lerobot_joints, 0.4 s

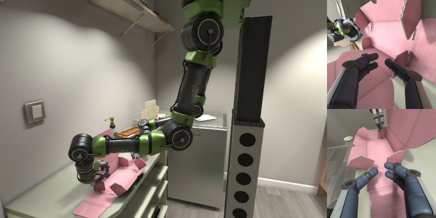R joints -14 6 69 64 -103 -5, 431 82 55, 14 88 -45, 99 -15 3, 14, tips 0 -16 146, 12 15 147, -12 15 147. L joints 34 7 87 16 -95 -122, 469 323 83, 11 -80 -59, 10 60 -79, 14, tips 0 16 145, 12 -15 147, -12 -15 146. Torso joints 756. Base. Camera -12 924 540, 31 -92 -23, -95 -31 0
{"right_j1.pos": -13.9, "right_j2.pos": 6.2, "right_j3.pos": 69.4, "right_j4.pos": 63.6, "right_j5.pos": -103.0, "right_j6.pos": -4.7, "right_grip.pos": 11, "right_thumb_x.pos": 0.0, "right_thumb_y.pos": -16.0, "right_thumb_z.pos": 145.6, "right_index_x.pos": 11.5, "right_index_y.pos": 14.6, "right_index_z.pos": 146.6, "right_middle_x.pos": -11.5, "right_middle_y.pos": 14.7, "right_middle_z.pos": 146.5, "left_j1.pos": 33.7, "left_j2.pos": 7.4, "left_j3.pos": 87.2, "left_j4.pos": 15.8, "left_j5.pos": -94.5, "left_j6.pos": -122.0, "left_grip.pos": 11, "left_thumb_x.pos": 0.0, "left_thumb_y.pos": 16.1, "left_thumb_z.pos": 145.2, "left_index_x.pos": 11.5, "left_index_y.pos": -15.2, "left_index_z.pos": 146.9, "left_middle_x.pos": -11.5, "left_middle_y.pos": -14.9, "left_middle_z.pos": 146.5, "t1.pos": 756.0, "forward.pos": 0.0, "left.pos": 0.0, "turn_left.pos": 0.0}

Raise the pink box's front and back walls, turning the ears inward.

{"right_j1.pos": -14.1, "right_j2.pos": 6.5, "right_j3.pos": 69.1, "right_j4.pos": 63.4, "right_j5.pos": -102.7, "right_j6.pos": -4.8, "right_grip.pos": 11, "right_thumb_x.pos": 0.0, "right_thumb_y.pos": -16.8, "right_thumb_z.pos": 145.9, "right_index_x.pos": 11.5, "right_index_y.pos": 14.9, "right_index_z.pos": 146.7, "right_middle_x.pos": -11.5, "right_middle_y.pos": 14.9, "right_middle_z.pos": 146.7, "left_j1.pos": 33.7, "left_j2.pos": 7.5, "left_j3.pos": 86.3, "left_j4.pos": 16.0, "left_j5.pos": -94.1, "left_j6.pos": -122.2, "left_grip.pos": 22, "left_thumb_x.pos": 0.0, "left_thumb_y.pos": 30.1, "left_thumb_z.pos": 149.2, "left_index_x.pos": 11.5, "left_index_y.pos": -15.3, "left_index_z.pos": 146.8, "left_middle_x.pos": -11.5, "left_middle_y.pos": -15.3, "left_middle_z.pos": 146.6, "t1.pos": 755.5, "forward.pos": 0.1, "left.pos": 0.0, "turn_left.pos": 0.0}
